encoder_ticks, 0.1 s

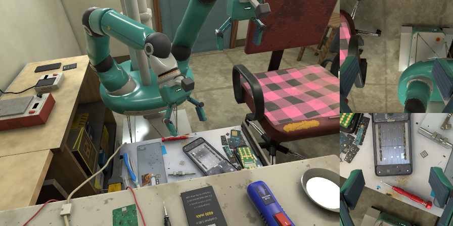R joints -37 48 65 -29 48 24, 621 124 78, 51 23 -83, 40 -91 0, 87. L joints -6 22 48 -21 110 -1, 476 303 227, 0 0 -100, 0 -100 0, 96. Torso joints 278. Camera 1025 52 498, -75 4 -66, 13 99 -9
1631,2597,2783,1715,2588,2317,87,1981,2303,2595,1805,3302,2031,96,278

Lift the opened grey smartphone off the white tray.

1643,2658,2735,1706,2547,2308,87,1981,2304,2594,1806,3302,2031,96,278
